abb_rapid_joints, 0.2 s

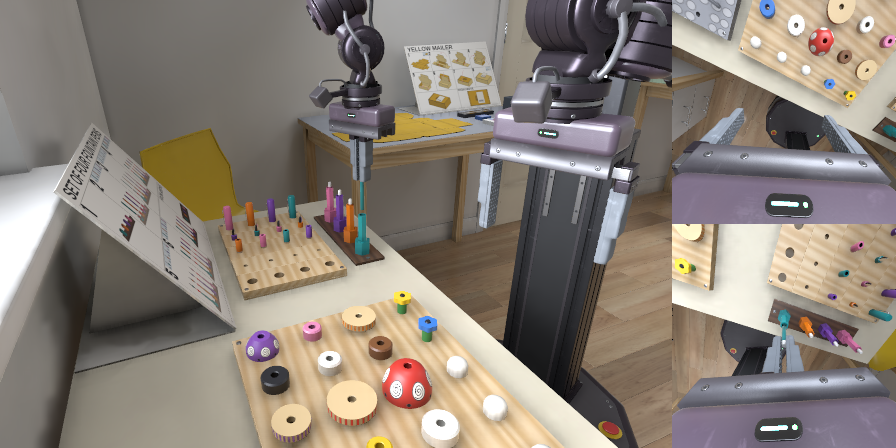R joints 64 58 -107 117 -60 -29 140, 309 -221 884, 0 0 -100, 4 -100 0, 6. L joints -4 -6 -4 106 -26 -104 29, 420 143 928, 0 0 -100, 0 -100 0, 110. Torso joints 875. Camera 856 304 1133, -61 -67 -42, -73 69 -3
T_ROB_R: MoveAbsJ [64.5,58.0,-106.6,116.7,-59.7,-28.7,140.3], vmax, fine, tool0;
T_ROB_R: g_MoveTo 5.5;
T_ROB_L: MoveAbsJ [-3.6,-5.8,-4.1,105.8,-26.2,-104.0,29.2], vmax, fine, tool0;
T_ROB_L: g_MoveTo 110.0;
Set_torso [875.1];

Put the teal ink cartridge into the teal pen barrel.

T_ROB_R: MoveAbsJ [64.3,57.9,-106.7,116.4,-59.3,-28.7,140.0], vmax, fine, tool0;
T_ROB_R: g_MoveTo 0.5;
T_ROB_L: MoveAbsJ [-3.7,-5.8,-4.1,105.9,-26.2,-104.0,29.2], vmax, fine, tool0;
